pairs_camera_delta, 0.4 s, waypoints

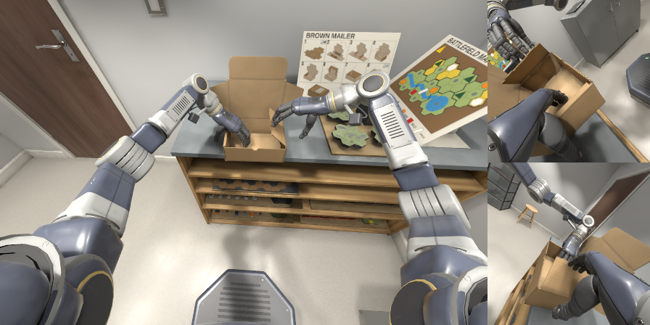R 150 -110 585, -32 52 79, -91 -40 -11, 86, tips 15 -3 124, 21 98 125, 4 97 125, -12 97 122, -28 98 106. L -50 -80 701, -1 61 79, -97 -19 13, 96, tips 15 15 122, 21 -109 123, 5 -109 123, -13 -110 120, -28 -108 100. Base. Head 3 51. Camera 1366, 0 -62 -78

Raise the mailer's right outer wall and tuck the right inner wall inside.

R: position x=-14 y=-2 z=+7 rotation rx=-0.6 ry=+0.7 rz=-3.1 grip=+1 thumb thumb_x=+0 thumb_y=+1 thumb_z=-1 index index_x=+0 index_y=+1 index_z=+0 middle middle_x=+0 middle_y=+0 middle_z=+0 ring ring_x=+0 ring_y=+0 ring_z=+0 little little_x=+0 little_y=+0 little_z=+0 | L: position x=-3 y=+5 z=+6 rotation rx=-0.1 ry=-1.6 rz=+1.2 thumb thumb_x=+0 thumb_y=+0 thumb_z=+0 index index_x=+0 index_y=+0 index_z=+0 middle middle_x=-1 middle_y=+6 middle_z=+3 ring ring_x=+0 ring_y=+1 ring_z=+0 little little_x=+0 little_y=+0 little_z=+0 | base forward=+0 left=+0 turn_left=+0.0
